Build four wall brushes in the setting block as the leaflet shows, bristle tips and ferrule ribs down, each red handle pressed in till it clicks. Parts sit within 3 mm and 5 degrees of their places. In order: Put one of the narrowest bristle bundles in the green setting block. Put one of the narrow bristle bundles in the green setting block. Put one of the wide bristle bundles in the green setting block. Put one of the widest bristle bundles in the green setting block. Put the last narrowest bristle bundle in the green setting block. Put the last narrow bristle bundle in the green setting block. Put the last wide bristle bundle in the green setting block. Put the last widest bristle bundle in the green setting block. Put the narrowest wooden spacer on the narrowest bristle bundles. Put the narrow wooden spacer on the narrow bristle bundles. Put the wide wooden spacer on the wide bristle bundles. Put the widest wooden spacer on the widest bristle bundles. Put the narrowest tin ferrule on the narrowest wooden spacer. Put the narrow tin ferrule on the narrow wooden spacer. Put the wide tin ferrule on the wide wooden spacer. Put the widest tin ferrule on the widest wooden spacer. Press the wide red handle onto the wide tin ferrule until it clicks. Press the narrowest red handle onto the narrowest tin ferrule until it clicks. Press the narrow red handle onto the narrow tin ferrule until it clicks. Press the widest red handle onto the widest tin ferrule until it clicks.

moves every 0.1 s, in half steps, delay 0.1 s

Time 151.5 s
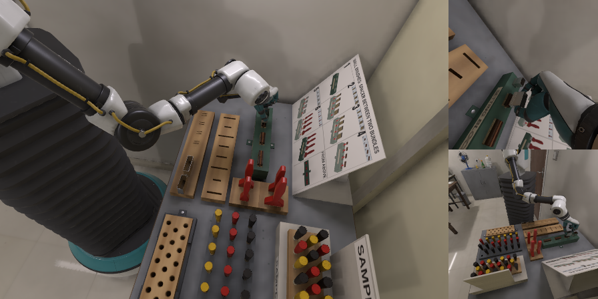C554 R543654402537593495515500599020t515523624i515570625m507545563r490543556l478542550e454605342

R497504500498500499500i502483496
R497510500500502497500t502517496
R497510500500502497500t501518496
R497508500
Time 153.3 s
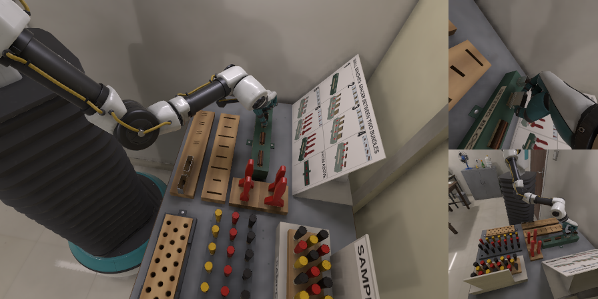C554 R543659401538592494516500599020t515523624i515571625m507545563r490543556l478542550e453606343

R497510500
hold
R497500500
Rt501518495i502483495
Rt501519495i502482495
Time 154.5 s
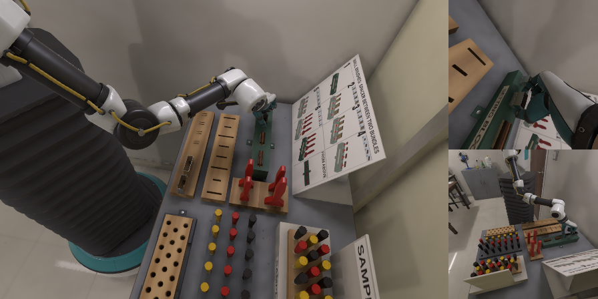C554 R543661401538592494516500599025t515519624i515574625m507545563r490543556l478542550e453606344

R497456500i500502500m500499505r500499502l500499501
R497468500m500498507r500498506l501498505
R497488500m499499507r500499504l500498504
Rm499500506r500497504l501499506
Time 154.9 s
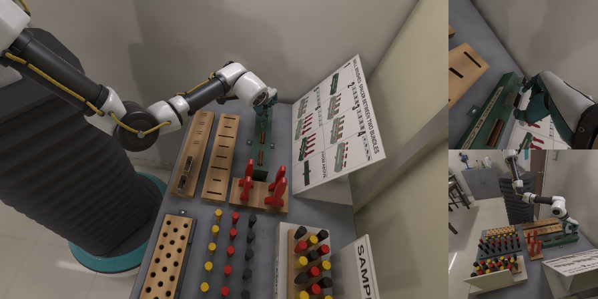C554 R543655401538592494516500599028t515517624i515576625m507543569r490541560l478540554e453606342

Rr500498504
R497496500t500505500i500495500m500500503r500500505l501500504
R489494491502508501500
R479492481503518502500
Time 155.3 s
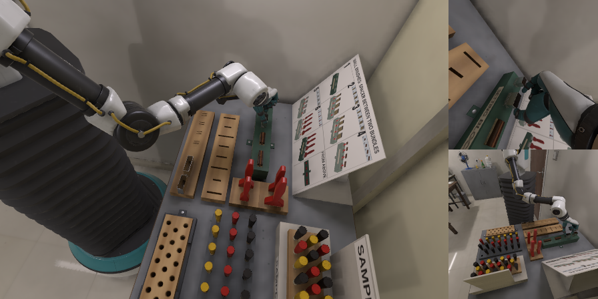C554 R543655401538592494516500599024t515519624i515574625m506543574r490540565l479539559e453605342

R466492469506530505500t500504500i500495500
R457492461508538506500
R447492454509542507500t500504500i500496500
R440494446511544506500t501504499i501496499
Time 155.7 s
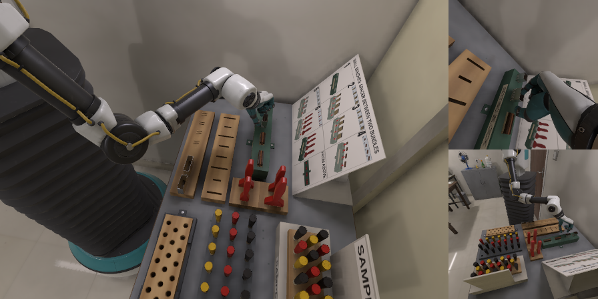C554 R536654395533594491536497593017t515524624i515569625m506543574r490541566l479539560e447609336

R435496440511544506500t501514497i502486497m500500498r500500498l500500498
R429496435509544507500t500503499i500496499m500501500r500499500l500499500
R424496431509544507500t501510498i501490498m500500498r500500498l500500498
R421498429509544507500t500493502i499507502m500500501r500500501l500500501
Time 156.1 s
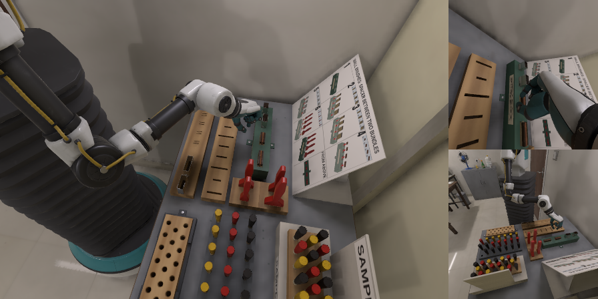C554 R524654384526596489561493579005t515532623i516561624m506544573r490540565l479539559e436612322

R419498425509544507500
R418498423509544507500
R416498422508544509500
R419498425508544509500
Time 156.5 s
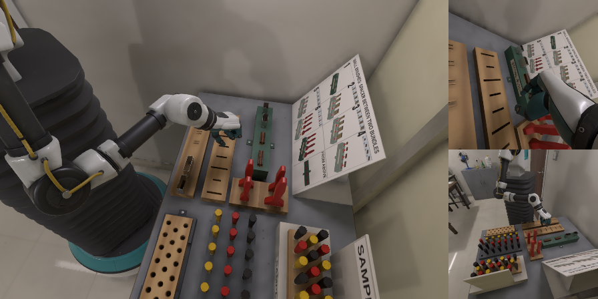C554 R508654369519598489581491558013t515527624i516566625m506543574r490540566l479539559e423610306

R422498427509542507500
R424502428508544506500
R427506431508544506500
R431510436508544509500
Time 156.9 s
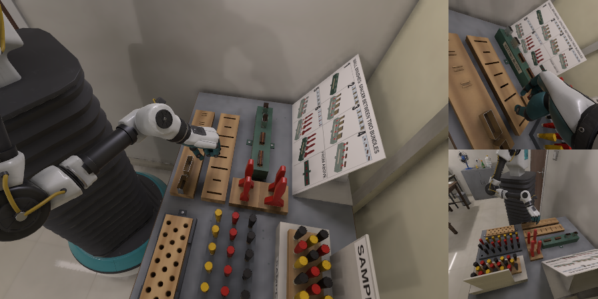C554 R493654355511599491594492532014t515526624i516566625m506543574r490540566l479539560e412603293

R439512442508544509500
R445514450509544507500
R453516456509544507500
R460514464509542507500
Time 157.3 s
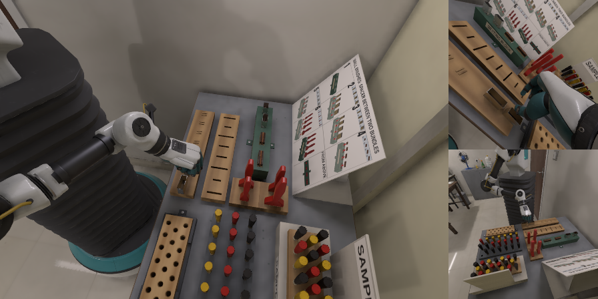C554 R481657344504600495600496503014t515526624i516566625m506543574r490540566l479539560e402597286

R473512476507536508500
R483508487505528506500
R494504495
R497500500500506500500
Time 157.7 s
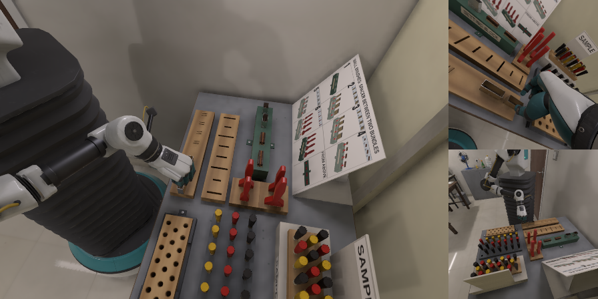C554 R476659339500600500598500481014t515526624i516566625m506543574r490540566l479539560e397596285

R499498502
hold
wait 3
R502500504
hold
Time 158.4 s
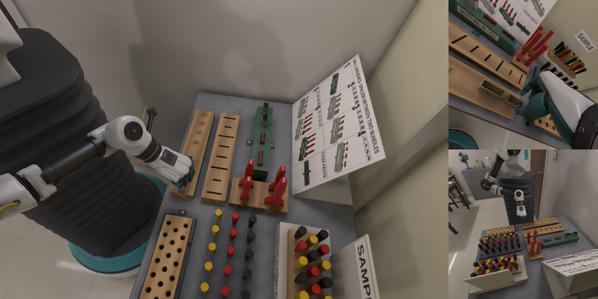C554 R476659339500600500598500480014t515526624i516566625m506543574r490540566l479539560e397597286

hold
hold
R500522503
R500544503
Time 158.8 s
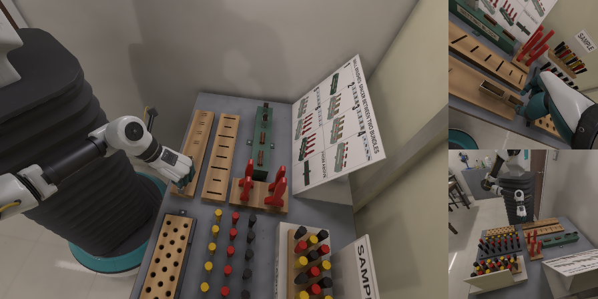C554 R476659339500600500598500480014t515526624i516566625m506543574r490540566l479539560e397597286

R500546503
R499528504
hold
R499502502
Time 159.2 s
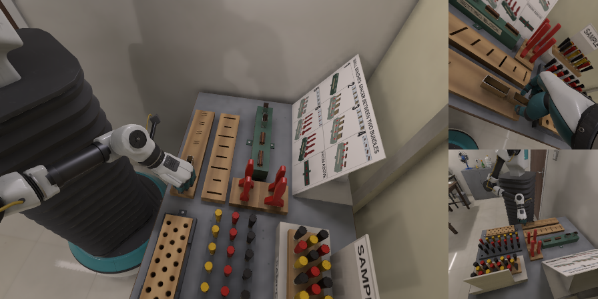C554 R476667339500600500598500480014t515526624i516566625m506543574r490540566l479539560e395600290

hold
hold
hold
Rt500506500i500495500
hold
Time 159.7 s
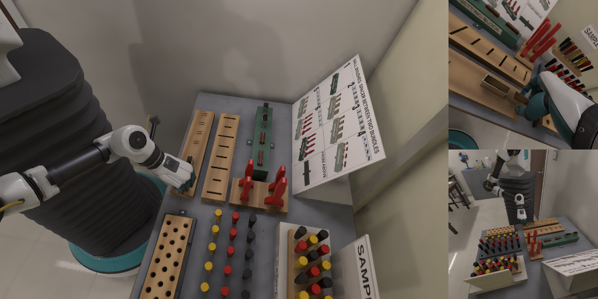C554 R476667339500600500598500480014t515526624i516566625m506543574r490540566l479539560e395600290

Rt499506500i500495500
Rt500501500i500498500
Rt501513496i502486496m500500498r500500499l500500499
Rt502525490i504475489m500500497r500500497l501500497
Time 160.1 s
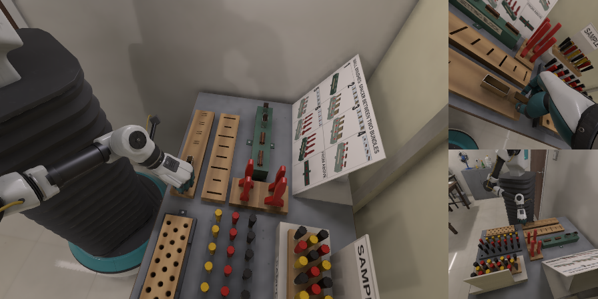C554 R476667339500600500598500480007t515531625i516562626m506543574r490540566l479539560e395600290

Rt503527488i505473487m500500497
Rt503525490i501474488m500500497r500500497l501501497
R500490503t507524491m500500497r500500497
R500472503t509525490m500500497r500500497l500500498
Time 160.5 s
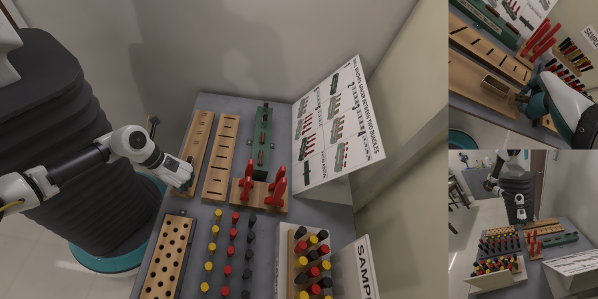C554 R476667339500600500598500480004t511533624i518560625m506543570r490540562l479540556e395600290

R507456508t509524491i502477490m500500497r500500497l500500498
R518446516t508522492i501479492m500500497l500500498
R533446526t506521493i503481493m500500497r500501497l500501498
R549452535t502520493i503482493m500500497l500501498
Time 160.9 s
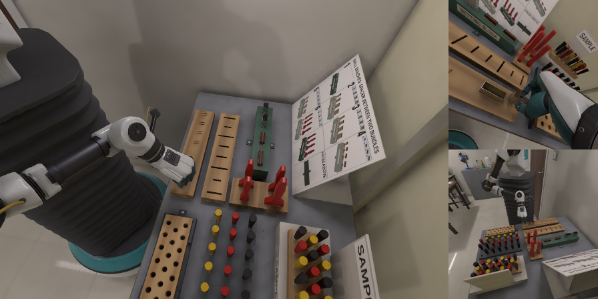C554 R478659340500600500598500480005t518532624i516560625m506544566r490540559l479540553e397598288

R560464544500498500500t500518494i503484494m500501498
R571472552t500516495i502485494m500501498r499501499l500501499
R577482557t500515495i502486495m500501499l500501499
R586488562r499501499
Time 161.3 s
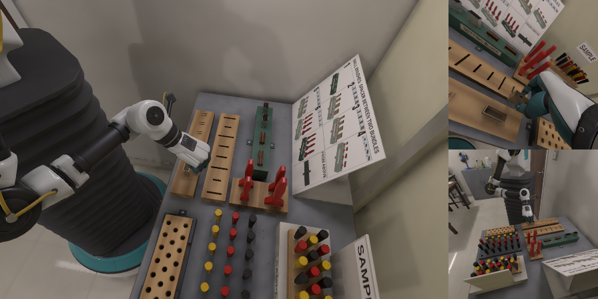C554 R490653348500600500598500481005t518532624i516560625m506545563r490541557l478542552e409603292

R591496566499498502500t500518494i503483494r500502499
R594496568t500519493i503481493
R594498568500498500500t500520493
R595496566
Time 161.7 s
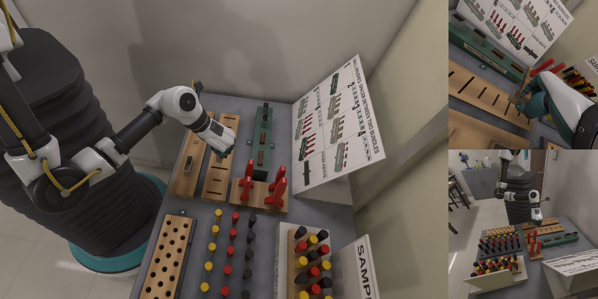C554 R507653360499600500598501482005t517533624i515561625m506545563r490543556l478542551e422611308

R594498565
R591498566500498497500
R583498562
R575498556t501519494
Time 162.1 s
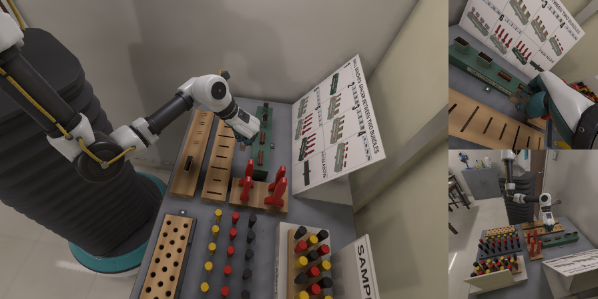C554 R525653372499600500599501483005t516533624i515561625m506545563r490543556l478542551e435613327

R567500547500498500500
R558500540
R544500532501498498500
R527498521t501517494i503483493
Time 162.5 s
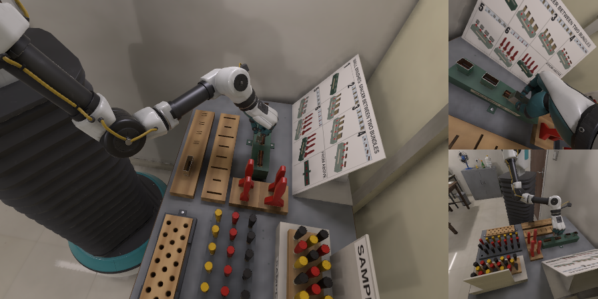C554 R538653381499600500599501484005t516533624i515561625m506545563r490543556l478542551e445610341

R514498511t501516495i503483494
Ri503484494
Rt500517494i503483494
R497496500
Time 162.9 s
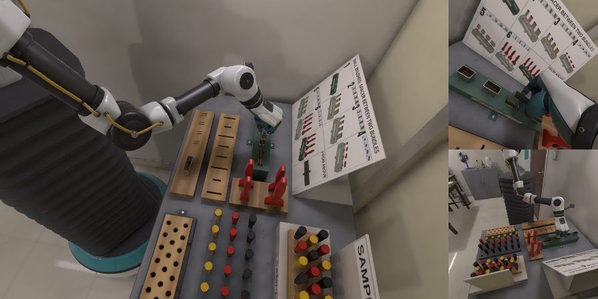C554 R541654383499600500599500484005t516533624i516561625m506545563r490543556l478542551e447609345

hold
hold
hold
R496496499
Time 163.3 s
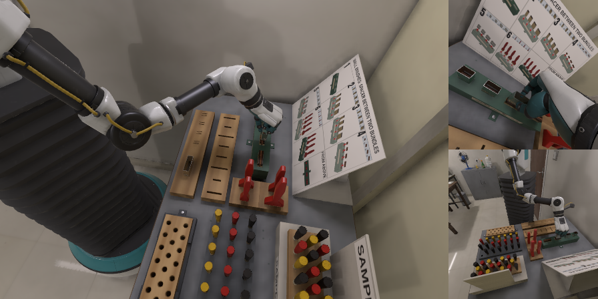C554 R541654383500600500599500484005t515533624i516561625m506545563r490543556l478542551e447609345

hold
R497496498
hold
hold
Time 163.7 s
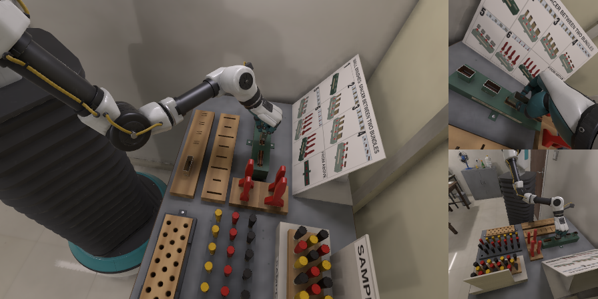C554 R541654383500600500599500484005t515533624i516561625m506545563r490543556l478542551e447609345

R497496500
hold
R494502501500498497500
R493510502496498495500
R494512501
R497508500500500497500
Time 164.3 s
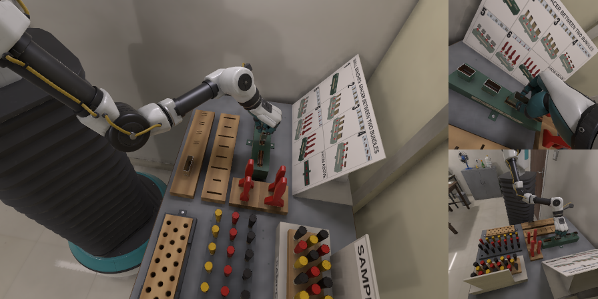C554 R540655383501600499599499485005t515533624i516561625m506545563r490543556l478542551e446609345

R498506499
R497510500
R497506500
hold
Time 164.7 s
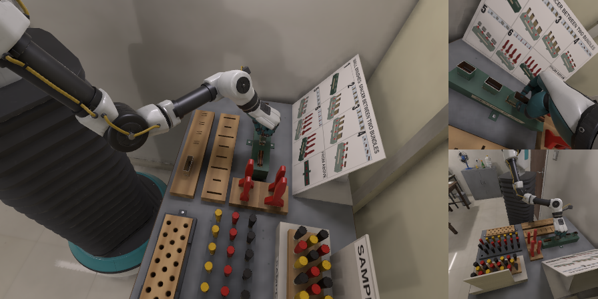C554 R540657383502600499599498485005t515533624i516561625m506545563r490543556l478542551e445610345

Rt503517495
hold
hold
R497504500
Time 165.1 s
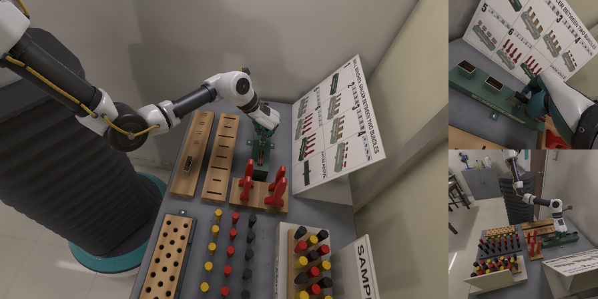C554 R540658383502600499599498485005t516533624i516561625m506545563r490543556l478542551e445610345

R497512500t501516494i502484494
R497514500
R499510502t501515495i503485495
R499504502t501516495i503483494
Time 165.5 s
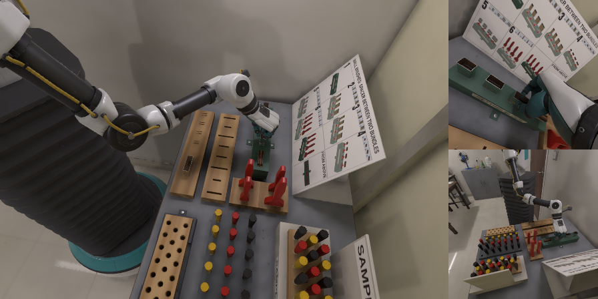C554 R540660383502600499599498485005t516533624i515561625m506545563r490543556l478542551e445610345

Rt502519494i504481493
Rt502519493
hold
Ri501480492
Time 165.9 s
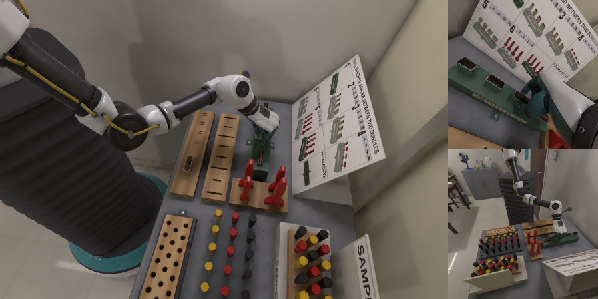C554 R540660383502600499599498485005t516533624i518561626m506545563r490543556l478542551e445610346

Rt500510497i500489496
R497498500t500501500i500499500
R497496500t500498500i501502500
Rt500496500i501504500
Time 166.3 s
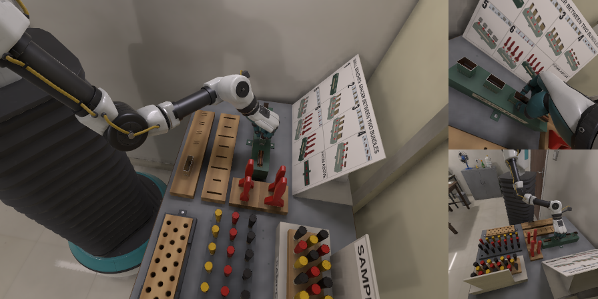C554 R540660383502600499599498485007t516532624i517562626m506545563r490543556l478542551e445610346

R497486500t500491500i501509500m500499502r500499502l500499501
R497466500t500479500i500521500m500499506r500498504l501498503
R494454498498496499500t499479500i498521500m500498507r500497505l501498506
R485458496498486499500m500499507r500499506l500500504
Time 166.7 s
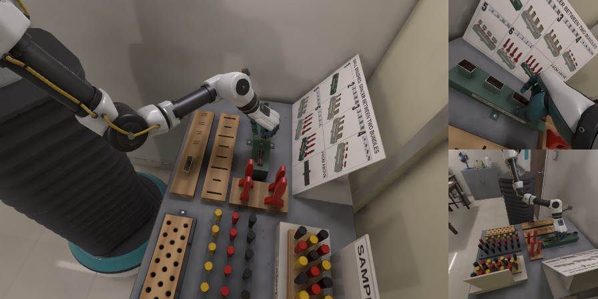C554 R540657383502600499599498485029t516517625i518578626m506544567r490541559l478540553e445610345

R473472492497474498500m500500505l500499502
R461480488496462499500i499501500r500500504l500500502
R451484485496458499500m500501502r500500502
R442486483496456499500r500500502l500500502
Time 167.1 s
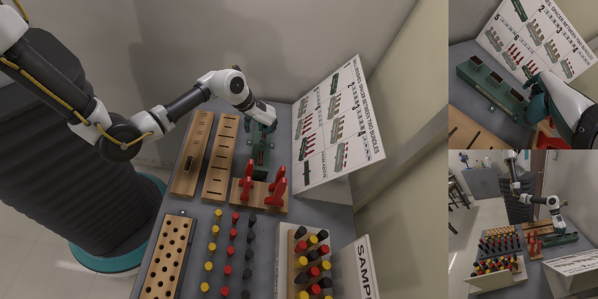C554 R535652381504600497600497504044t515507624i516587626m506543573r490540565l478540557e443611338

R435490480497454498500
R429492478497454498500
R424494477497456500500l501500501
R422496477497456500500
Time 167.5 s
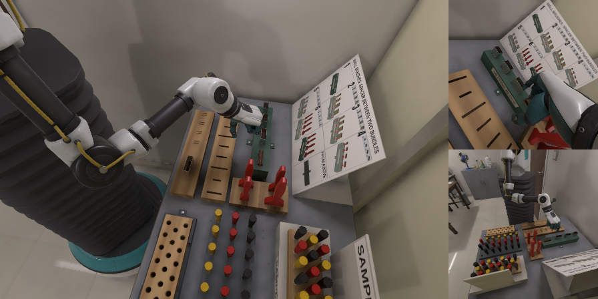C554 R523651377506600496594495533044t515507624i515587626m506544574r490541566l478539559e436612322

R420498476496454499500
R418500475496454499500
R418498475496456499500
R421498474497456500500
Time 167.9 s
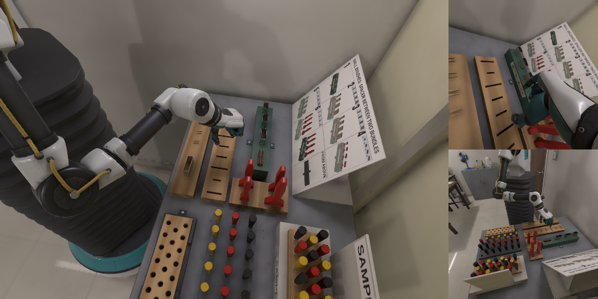C554 R508651372508600495580496559044t515507624i515587626m506544574r490541566l479540559e429607305

R423502475497456500500
R424508477496454499500
R430514479497456498500
R436520481496454499500
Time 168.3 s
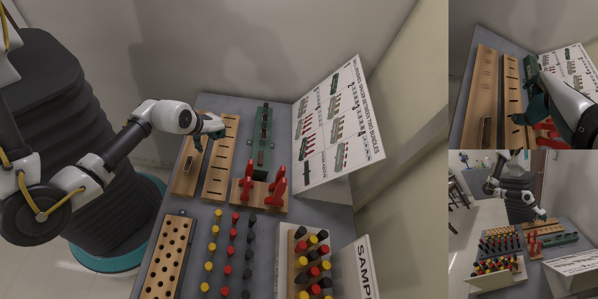C554 R493652367511599495560497580044t515507624i515587626m506544574r490541566l479540559e426598289

R444526484497456500500
R451528488497456500500
R463524489496458499500
R475518493496462499500
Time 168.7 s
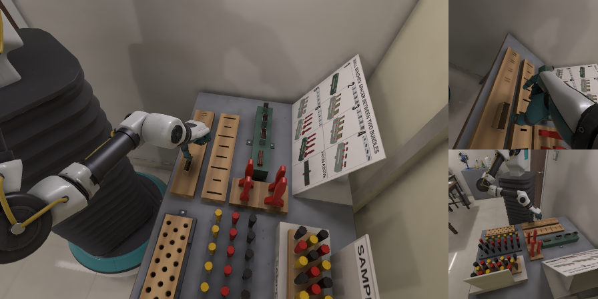C554 R483657364513599497534499594044t515507624i515587626m506544574r490541566l479540559e424590281

R487512497497472500500
hold
R498500503500496500500
hold
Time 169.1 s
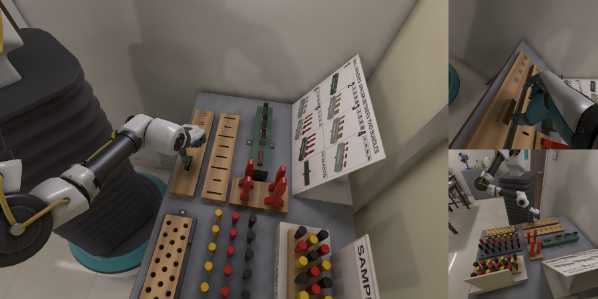C554 R481659363514599497519500598044t515507624i515587626m506544574r490541566l479540559e427587279

hold
R500498503
hold
R502498504
R504500505
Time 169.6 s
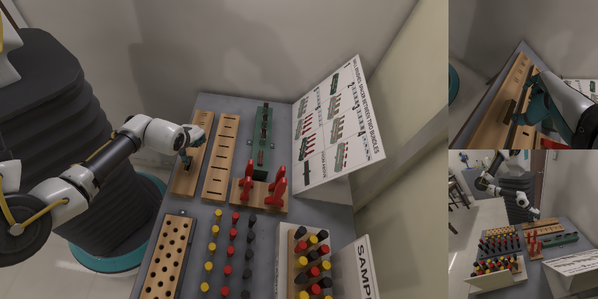C554 R480659363514599497519500598044t515507624i515587626m506544574r490541566l479540559e427587279

hold
hold
hold
R496494495498500493500
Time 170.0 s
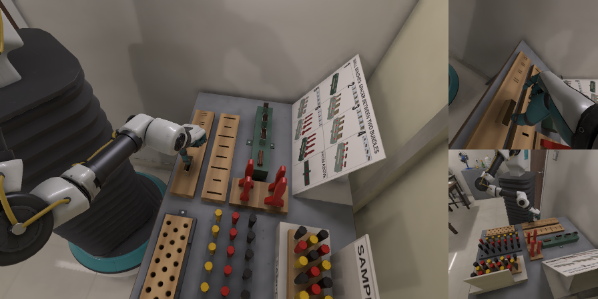C554 R481659363514599498519500598044t515507624i515587626m506544574r490541566l479540559e427588279

R491492485495498486500
R484492478496498476500
R482498474493500469500
R484504475495500471500
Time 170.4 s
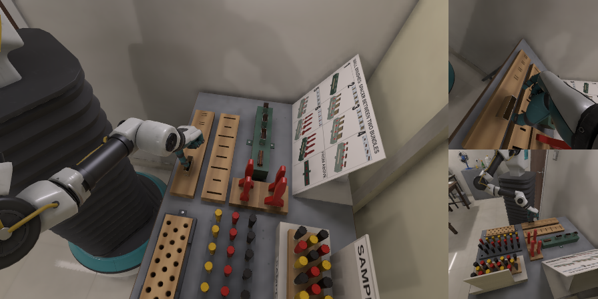C554 R480658360524597495518500598044t515507624i515587626m506544574r490541566l479540559e423586277

R488506483496500476500
R495506491
hold
hold
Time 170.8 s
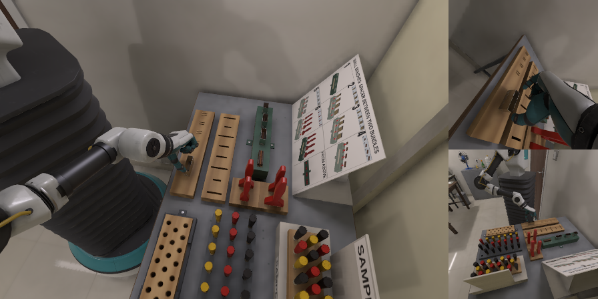C554 R478659356537593493518500598044t515507624i515587626m506544574r490541566l479540559e412588277

hold
hold
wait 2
R498496503
hold
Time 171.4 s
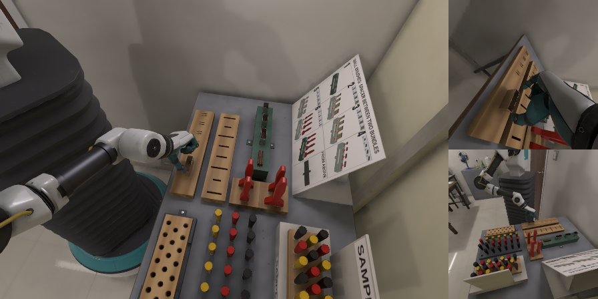C554 R478660356537593493518500598044t515507624i515587626m506544574r490541566l479540559e412588277

hold
hold
R499524504
R499546504
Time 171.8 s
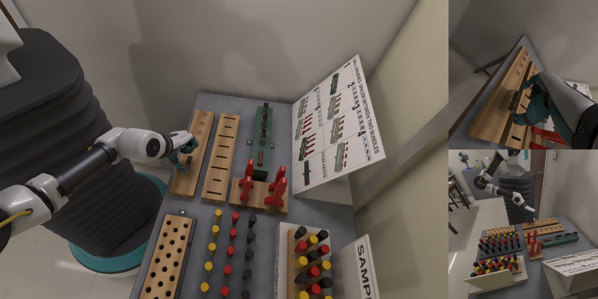C554 R478659356537593493518500598044t515507624i515587626m506544574r490541566l479540559e412588277

R499546504
R498526503
R499510502
hold
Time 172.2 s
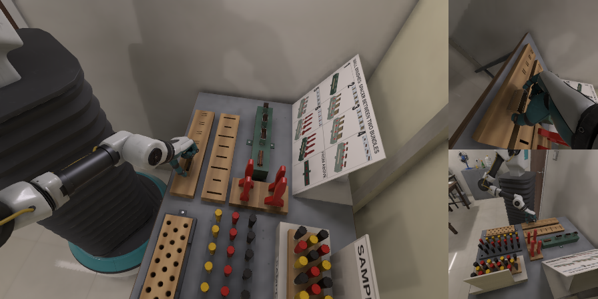C554 R478667357537593493518500598044t515507624i515587626m506544574r490541566l479540559e407594282

hold
hold
Rt500505500i500496499
R500498503i500492499
Rt500505500i500496500
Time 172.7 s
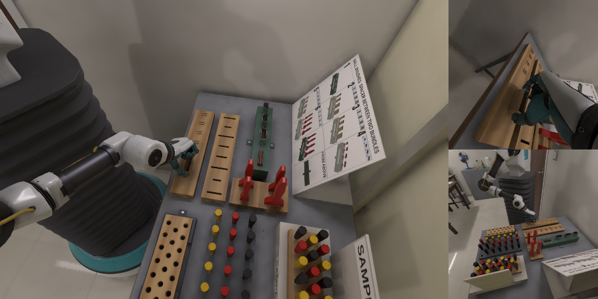C554 R478667356537593493518500598040t515509624i515584625m506544574r490541566l479540559e407594282

Rt500504500i500496500
Rt500508500i500491500
Rt502525496i502474495m500500497r500500497l500500498
Rt503540489i504461488
Rt503539490i504463489m500500497r500500497l501500497
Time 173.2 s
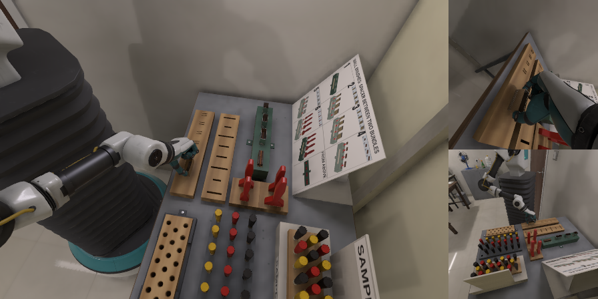C554 R478667356537593493518500598035t515512624i515580625m506544573r490541565l479540559e407594282

R500494503t502532493i505469492m500500497r500500497
R500480503t502525495i505475495m500500497r500500497l501500498
R503462502t501518498i504482498m500500497r500500497l500500498
R519444505t500512499i502487499m500500497r500500497l500500498
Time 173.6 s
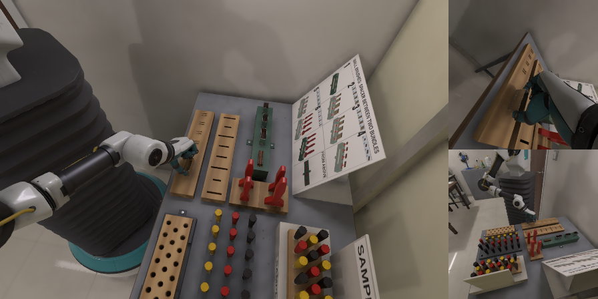C554 R478666356537593493518500598034t515513624i514580625m506544569r490540561l479540556e407593281

R541434506t499508499i500491499m500500497l500500498
R565440510t500506499i500494499m500500497r500501497l500501498
R581456513500498500500t500508499i500493499l500501498
R602474516t501513499i501488499m500501498
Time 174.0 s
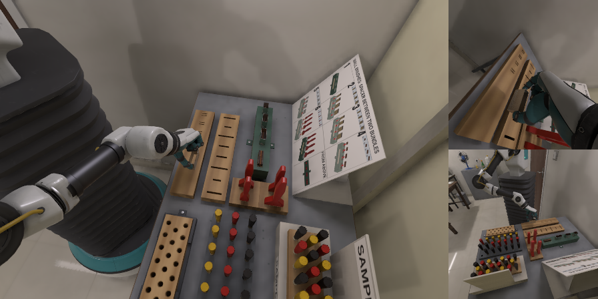C554 R484656357536593493518500598036t514511624i515580625m506544565r490540558l479540553e422584275

R611488517498498499500t502519498i502482498r499501499l500501499
R619496516t502520497i502481497
R621498518498498499500t502522497i502479496r499502499
R620498515t501521497
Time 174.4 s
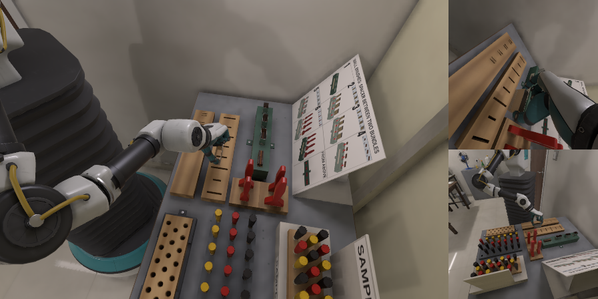C554 R505653359536593493517500599035t515512624i516580625m506545563r490542556l478541551e439582279

R613498514501498498500t501519498i501481497
R601500513501498498500t501518498i501482498
R586500513t501517498i501483498
R563500511500498500500t501516498i502484498
